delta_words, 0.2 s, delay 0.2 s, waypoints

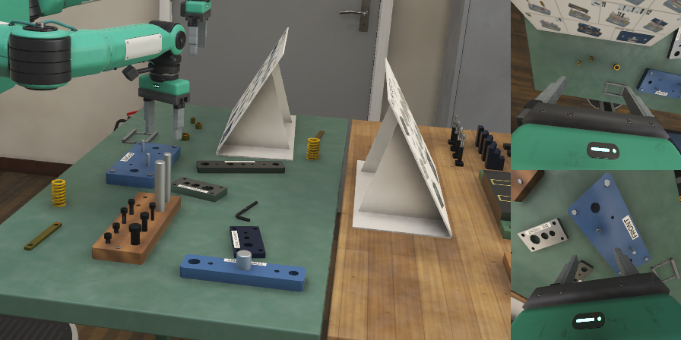R -181 479 1574, 0 100 0, -82 0 57, 71. L -135 350 1930, 0 100 0, -12 0 -99, 110. Base. Camera 582, 2 34 94, 100 -5 0

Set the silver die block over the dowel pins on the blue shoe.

R right 35 up 1 near 41 ccw 37 L up 1 near 1 tipaway 0
